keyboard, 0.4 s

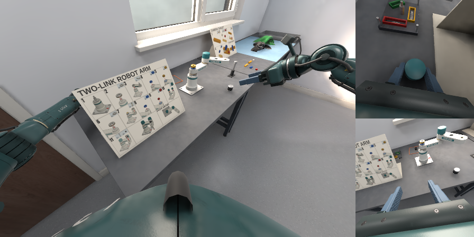R 282 243 467, -54 59 60, 74 -1 67, 68. L -323 475 542, 51 74 44, 65 0 -76, 50. Base. Head 0 45. Camera 496, 0 71 71, 100 0 0

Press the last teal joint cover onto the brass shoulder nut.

L> r47 x10
